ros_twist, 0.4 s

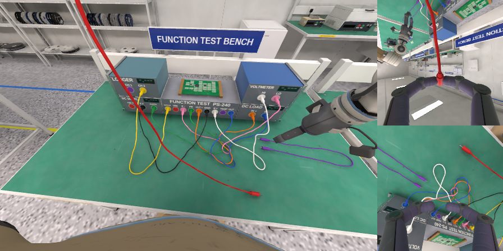R 338 -247 1042, 26 14 -96, -48 88 0, 19, tips 0 -18 130, 0 17 130. L 281 93 1396, 63 -71 -31, 75 67 0, 7, tips 0 12 130, 0 -12 131. Base. Camera 98 8 1349, 64 6 -77, 10 -99 0

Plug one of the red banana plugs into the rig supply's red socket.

right_twist: {linear: {x: 0.000, y: -0.001, z: 0.000}, angular: {x: 0.00, y: 0.00, z: 0.00}}
right_gripper: {position: 0.019}
right_thumb: {thumb_x: 0.000, thumb_y: 0.000, thumb_z: 0.000}
right_index: {index_x: 0.000, index_y: 0.000, index_z: 0.000}
left_twist: {linear: {x: -0.005, y: 0.034, z: -0.001}, angular: {x: 0.06, y: 0.04, z: 0.00}}
left_gripper: {position: 0.000}
left_thumb: {thumb_x: 0.000, thumb_y: 0.000, thumb_z: 0.000}
left_index: {index_x: 0.000, index_y: -0.002, index_z: 0.003}
cmd_vel: {linear: {x: 0.000, y: 0.000}, angular: {z: 0.000}}
